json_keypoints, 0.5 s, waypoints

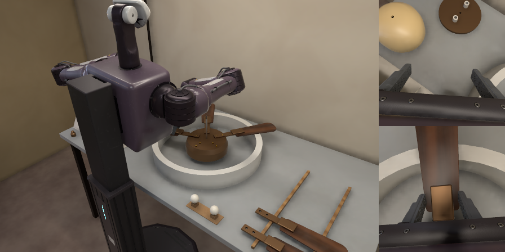R 374 172 107, -15 35 -93, 91 40 0, 57. L 362 434 235, 44 31 -84, 59 -81 1, 110. Base. Camera -466 -842 944, 58 62 -53, 72 -70 -4
{"right": {"points": [391.9, 130.0, 218.0, 338.5, 156.0, 106.8, 409.3, 187.4, 107.1]}, "left": {"points": [309.3, 397.4, 335.8, 400.4, 381.8, 235.3, 324.1, 487.1, 234.0]}, "base": [0.0, 0.0, 0.000]}

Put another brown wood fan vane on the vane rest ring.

{"right": {"points": [386.5, 118.4, 237.2, 333.3, 145.5, 126.1, 405.8, 172.5, 124.9]}, "left": {"points": [309.9, 396.8, 337.0, 400.3, 380.9, 236.0, 324.1, 486.2, 234.8]}, "base": [-0.3, -0.1, 0.000]}
